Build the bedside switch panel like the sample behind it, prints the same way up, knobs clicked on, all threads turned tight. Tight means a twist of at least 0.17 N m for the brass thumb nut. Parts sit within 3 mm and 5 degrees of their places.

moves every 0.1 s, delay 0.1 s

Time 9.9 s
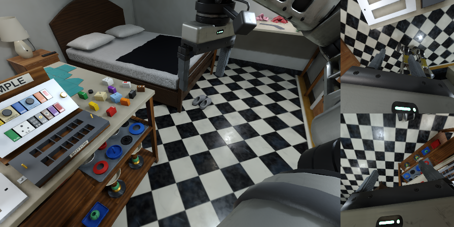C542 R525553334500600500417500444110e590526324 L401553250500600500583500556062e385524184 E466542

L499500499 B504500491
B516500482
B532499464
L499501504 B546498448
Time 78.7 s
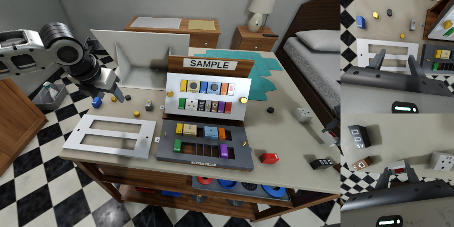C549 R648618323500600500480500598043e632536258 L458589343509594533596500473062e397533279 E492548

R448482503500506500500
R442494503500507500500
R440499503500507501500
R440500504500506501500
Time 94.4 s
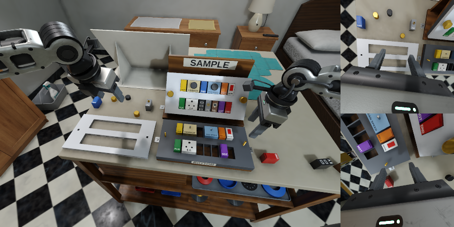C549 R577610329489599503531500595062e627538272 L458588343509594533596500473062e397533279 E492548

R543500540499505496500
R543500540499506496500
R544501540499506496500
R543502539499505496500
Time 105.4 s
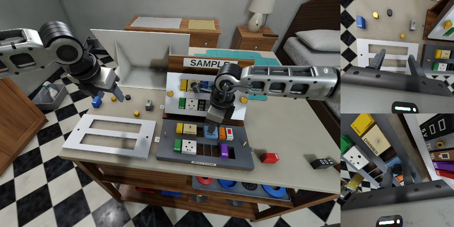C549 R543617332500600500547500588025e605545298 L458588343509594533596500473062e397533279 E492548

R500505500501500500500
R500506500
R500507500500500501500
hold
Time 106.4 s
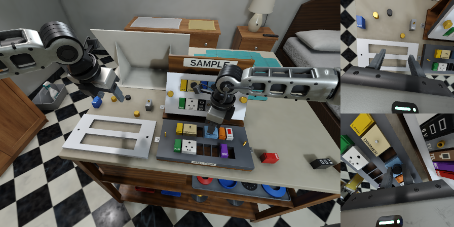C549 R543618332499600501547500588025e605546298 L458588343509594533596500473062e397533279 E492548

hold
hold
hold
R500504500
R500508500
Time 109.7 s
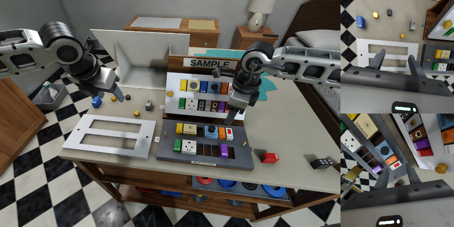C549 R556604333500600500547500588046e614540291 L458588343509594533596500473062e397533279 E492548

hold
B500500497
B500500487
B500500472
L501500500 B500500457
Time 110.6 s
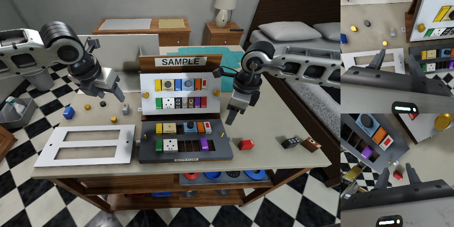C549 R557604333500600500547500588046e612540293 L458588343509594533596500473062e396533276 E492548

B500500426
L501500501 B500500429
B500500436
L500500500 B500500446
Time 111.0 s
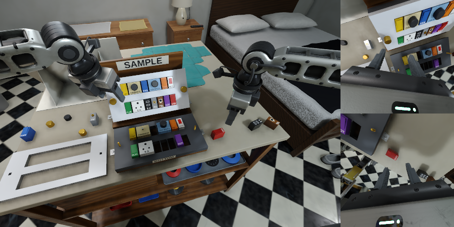C549 R557604333500600500547500588046e613540293 L459588343509594533596500473062e396533277 E492548

L499500499 B500500458
R499500500 B500500472
R499500501 L499500500 B500500486
R498500501 L498500500
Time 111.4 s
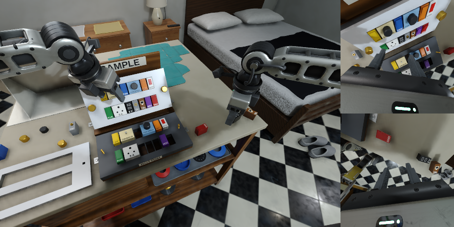C549 R557604333500600500547500588046e614540291 L458588343509594533596500473062e397533279 E492548

hold
R500500500
hold
hold
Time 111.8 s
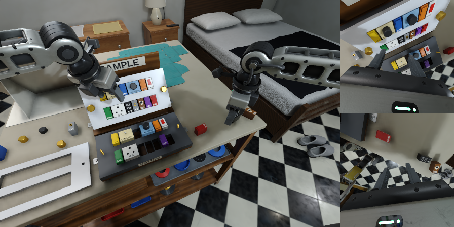C549 R556604333500600500547500588046e614540291 L458588343509594533596500473062e397533279 E492548

hold
R492503501500506500516 L488504492497500501500
R483507503500514500500 L475509484495500501500
R473512504500521500500 L461515475492500502500
R468514505500526500500 L452518469490500503500
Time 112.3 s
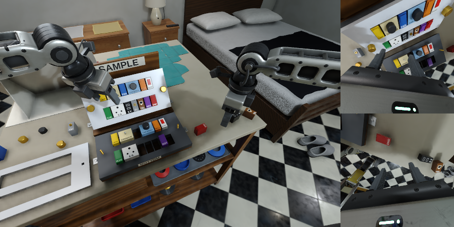C549 R553605334500600500555500584062e612541293 L453590340508595529596500473062e394533276 E492548

R466517506500528500500 L448518466488500503500
R467518506500528500500 L447518465488500503500e479500467
R475518504500522500500 L448519465489500503500
R484516502500514500500 L450517467489500503500
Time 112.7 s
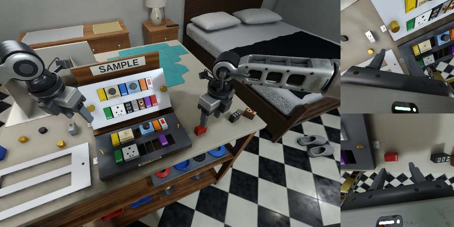C549 R540612336500600500583500556062e601546301 L432598326504599514596500473062e385535263 E492548

R492510501 L459514473491500503500
R498504501501502500500 L470510481493500502500
L484506490
L495502497
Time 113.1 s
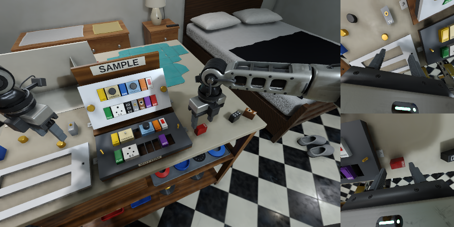C549 R535617337500600500589500545062e597548303 L414604315501600501596500473062e380536252 E492548

hold
hold
hold
R500509500500499500500
R500517500499498501500 L500500500
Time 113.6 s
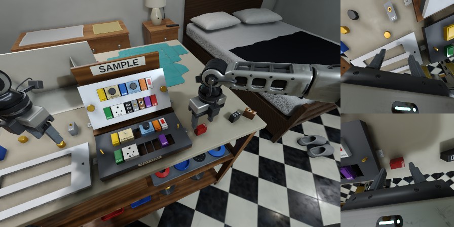C549 R535617337500600500589500545062e597548303 L413604314500600500596500473062e379536251 E492548

R500520500499498501500
R500516500500499500500
R500510500
hold
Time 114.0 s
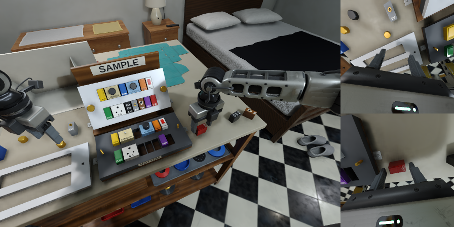C549 R535624337500600499588501547062e596551303 L413604314500600500596500473062e379536251 E492548

hold
hold
R500500500500500500460
R500500500500500500460
R500500500500500500460
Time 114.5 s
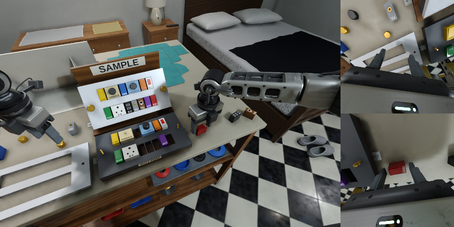C549 R535625337500600500588500547050e596552303 L413604314500600500596500473062e379536251 E492548

R500500500500500500490
R499492500500500500490
R498479499500500500490
R495471498500507500500
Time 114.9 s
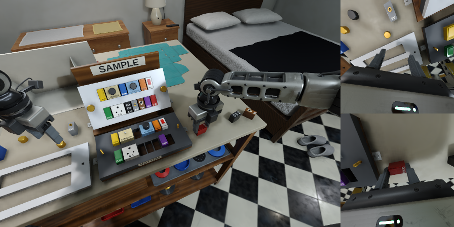C549 R535624337500600500588500547043e596551303 L413604314500600500596500473062e379536251 E492548

R492473497500519500500
R489479495500527500500e496492504
R487484494500530500500e494492505
R484488493500531500500e490497506
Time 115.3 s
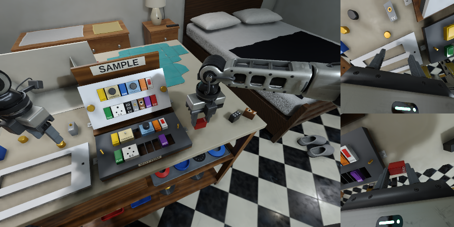C549 R532613336499600500597501525043e596547304 L413604314500600500596500473062e379536251 E492548

R482491492500531500500
R480494491500531500500
R480497491500531500500
R479499491500530500500
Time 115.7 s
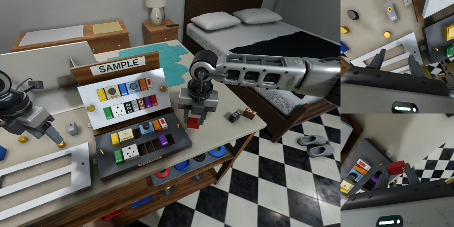C549 R525609333500600500598500480043e592547306 L413604314500600500596500473062e379536251 E492548

R479500491500530500500
R479500492500531500500
R480501492500531500500
R480502491500531500500
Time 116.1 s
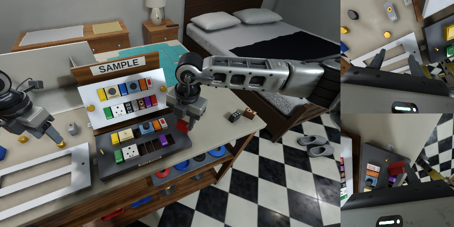C549 R516609329500600500580500440043e585549309 L413604314500600500596500473062e379536251 E492548

R480503491500531500500
R482505492500527500500
R486509494500519500500
R491508496500511500500
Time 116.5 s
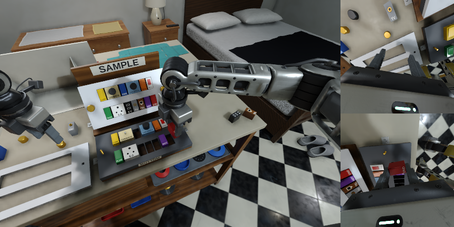C549 R508610325500600500548500412043e578553310 L413604314500600500596500473062e379536251 E492548

R496504498
hold
R500500500
hold
R500501500
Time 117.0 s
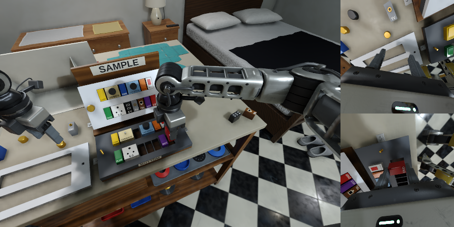C549 R505612324500600500539500408043e576554310 L413604314500600500596500473062e379536251 E492548

R500503500
R501506500
R501506500
R500506500500501500500
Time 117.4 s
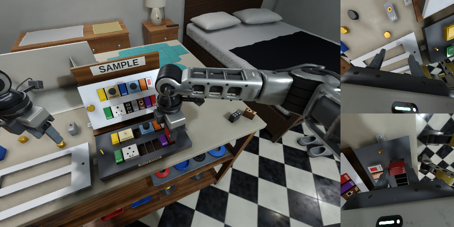C549 R505614324500600500539500408043e576555310 L413604314500600500596500473062e379536251 E492548

R500506500
R500506500
R500505500e500499500
R500505500e500499500
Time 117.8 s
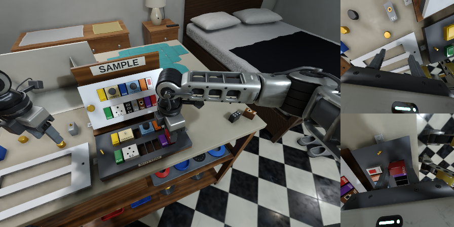C549 R505616324500600500538500408043e576556309 L413604314500600500596500473062e379536251 E492548

R500505500e500501500
R500507499e500504499
R500506500e500503499
R500506500e500502499
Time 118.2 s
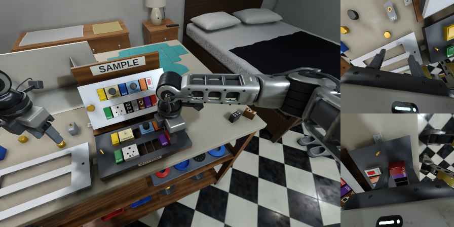C549 R505619324500600500538500408043e575557309 L413604314500600500596500473062e379536251 E492548

R500506500
R500506500
R500506500
R500505500
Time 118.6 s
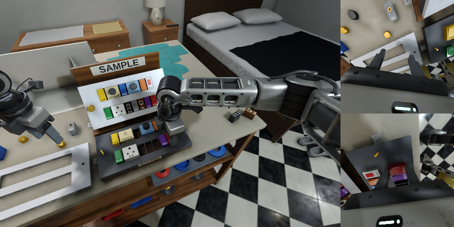C549 R505621324500600500538500408043e575558309 L413604314500600500596500473062e379536251 E492548

R500503500
hold
hold
R500500500500500500519
hold
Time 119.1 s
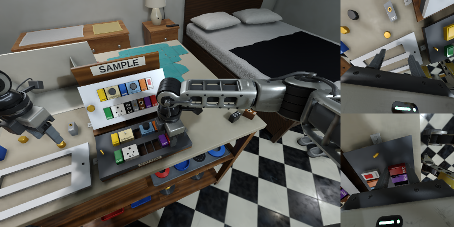C549 R505622324500600500538500408043e575558309 L413604314500600500596500473062e379536251 E492548

hold
hold
hold
R503492501
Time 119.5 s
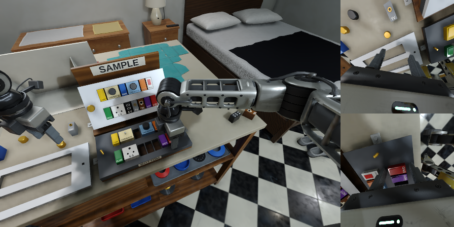C549 R505622324500600500538500408062e575558309 L413604314500600500596500473062e379536251 E492548

R508481503
R517476508500493500500
R527481512500482500500
R534488515500474500500
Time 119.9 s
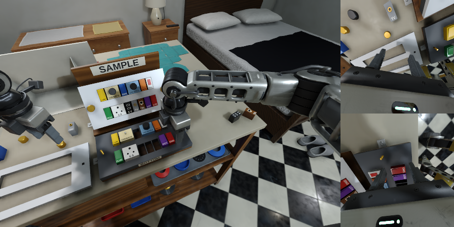C549 R510615326500600500545500411062e579555309 L413604314500600500596500473062e379536251 E492548

R536494516500471500500
R537498516500471500500
R537500516500471500500
R537501516500471500500
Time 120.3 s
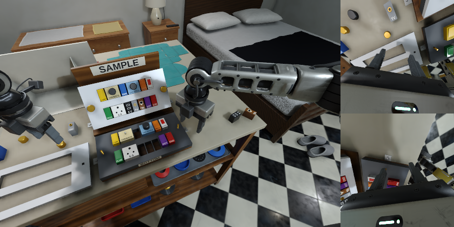C549 R526613333500600500577500436062e591550306 L413604314500600500596500473062e379536251 E492548

R537500516500471500500
R537500516500471500500
R537500516500470499500
R537500516500470499500
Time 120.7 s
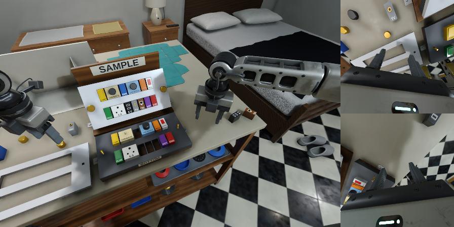C549 R541613340499600500596501474062e600548301 L413604314500600500596500473062e379536251 E492548

R537500516500471500500
R537500516500471500500
R537500516500471500500
R537501516500471500500
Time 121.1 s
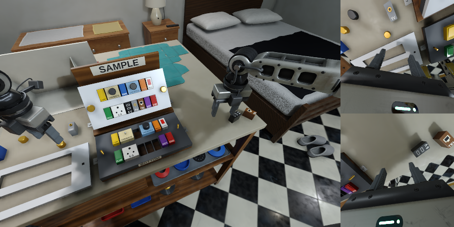C549 R557613346500600500599500516062e607546296 L413604314500600500596500473062e379536251 E492548

R537503516500471500500
R531507513500475500500
R522511509500482500500
R513509505500490499500
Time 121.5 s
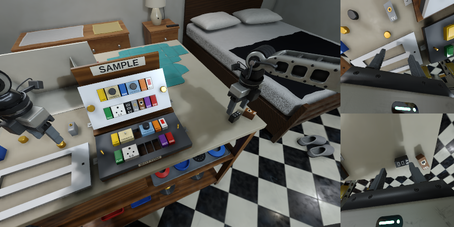C549 R571615352499600500586501551062e610545293 L413604314500600500596500473062e379536251 E492548

R506504502
R501501501
hold
hold
hold
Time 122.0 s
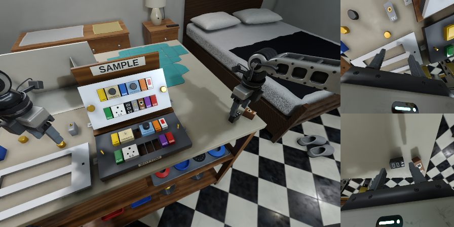C549 R574617353500600500583500556062e610546293 L413604314500600500596500473062e379536251 E492548

hold
R498500500
hold
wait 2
R501508500
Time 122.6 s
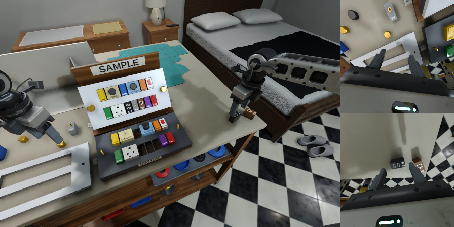C549 R573617353500600500583500556062e610546293 L413604314500600500596500473062e379536251 E492548

R501517501501499501500e498502502
R501521500e497503503
R500516500e497506502
R500510500
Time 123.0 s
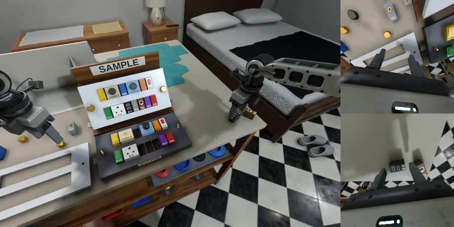C549 R574622353499600500582500557062e610546294 L413604314500600500596500473062e379536251 E492548

hold
hold
hold
R500499500500500500460
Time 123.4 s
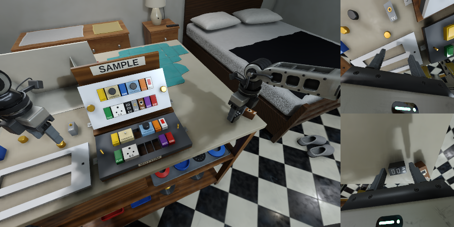C549 R574625353499600501582500557062e609548294 L413604314500600500596500473062e379536251 E492548

R500499500500500500460
R500500500500500500460
R500500500500500500490
R500493500500500500490
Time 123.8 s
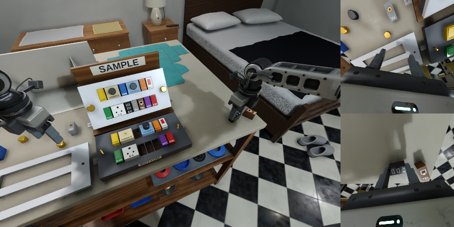C549 R574625353499600501582500557043e609548294 L413604314500600500596500473062e379536251 E492548

R498480499500500500490
R490468496500506500500
R477462490499517500500
R464468484499525500500
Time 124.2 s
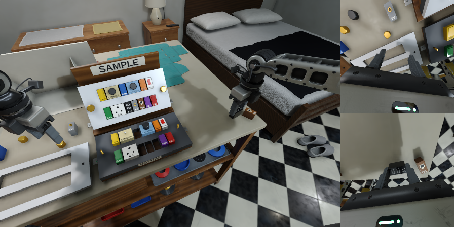C549 R571615352499600501586500551043e610545293 L413604314500600500596500473062e379536251 E492548

R453482480500528500500
R448494477500529500500
R446499477499530500500
R446500477499530500500
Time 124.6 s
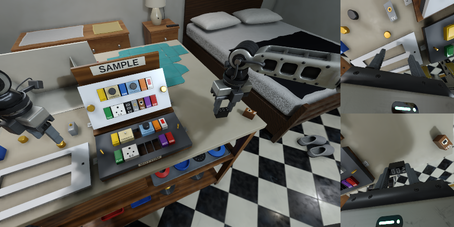C549 R551608344500600501599500513043e607544297 L413604314500600500596500473062e379536251 E492548

R446501477500530500500e472505518
R447501477500530500500e469504518
R447500477500529500500
R446500477500529501500
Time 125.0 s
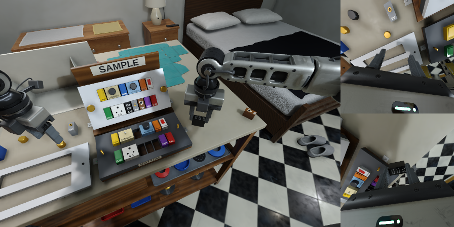C549 R528608334501600500595500470043e595546304 L413604314500600500596500473062e379536251 E492548

R446500476500530501500
R447500477500530500500
R447500477499529500500
R447501477500529501500
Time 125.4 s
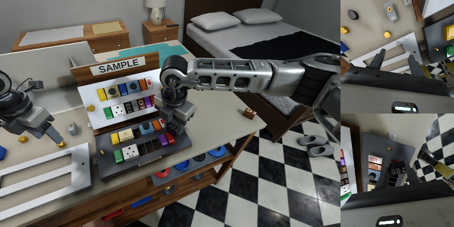C549 R505608324500600500575500433043e578550311 L413604314500600500596500473062e379536251 E492548

R446502477500530501500
R453504480500526501500
R466509485500518500500
R481510491500510500500
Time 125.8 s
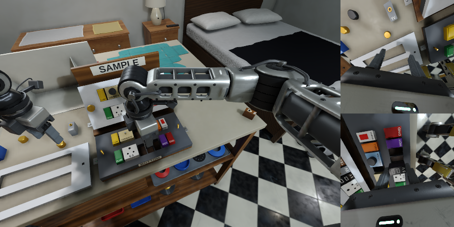C549 R484610316500600500544500410043e558554312 L413604314500600500596500473062e379536251 E492548

R492505497
hold
hold
hold
hold
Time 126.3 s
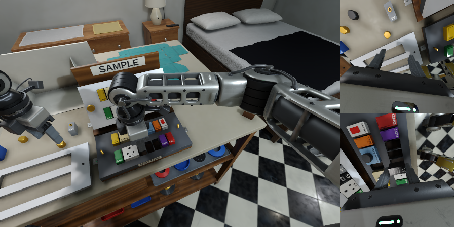C549 R481612314500600500539500408043e553556311 L413604314500600500596500473062e379536251 E492548

hold
R501500500
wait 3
R501501500500501500500
R501504501
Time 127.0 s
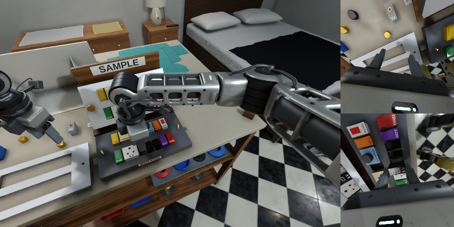C549 R481612314500600500539500408043e553556311 L413604314500600500596500473062e379536251 E492548

R501506501500501500500
R501506501
R501506500
R500506500
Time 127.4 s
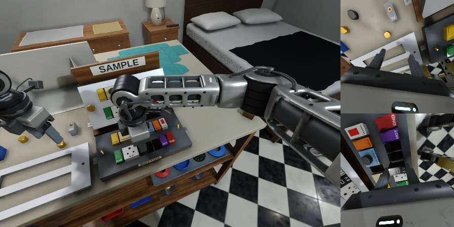C549 R482614315500600500537500407043e554556311 L413604314500600500596500473062e379536251 E492548

R500506500
R500505500
R500505500
R500506500
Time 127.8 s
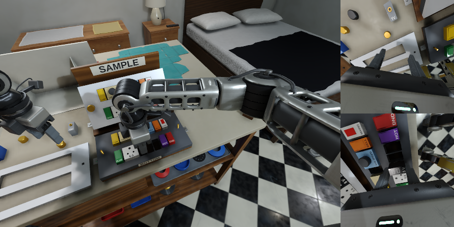C549 R482617314500600500538500407043e554558311 L413604314500600500596500473062e379536251 E492548

R500506500
R500507500
R500500500
hold
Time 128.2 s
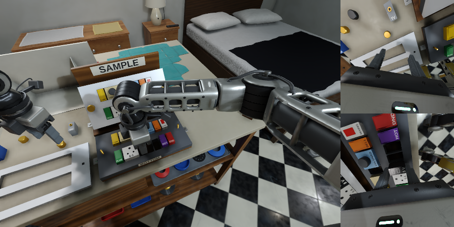C549 R481617315500600501537501407043e553558311 L413604314500600500596500473062e379536252 E492548

hold
hold
hold
hold
R500489500
